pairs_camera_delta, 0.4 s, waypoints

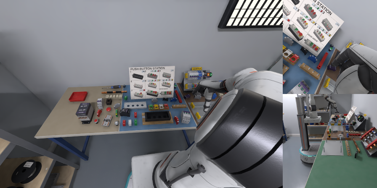R 388 39 676, 0 71 70, -9 -70 71, 97, tips 21 -16 175, 22 143 178, 9 62 105, -14 57 94, -30 56 85. Base. Head -7 45. Camera 1588, 0 -71 -71

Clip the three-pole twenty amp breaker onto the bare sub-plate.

position x=-6 y=+9 z=+8 rotation rx=-0.1 ry=+15.6 rz=+15.5 grip=-25 thumb thumb_x=+0 thumb_y=+20 thumb_z=+1 index index_x=-1 index_y=-14 index_z=+0 middle middle_x=+0 middle_y=+0 middle_z=+0 ring ring_x=-1 ring_y=+0 ring_z=+1 little little_x=+0 little_y=+1 little_z=+0
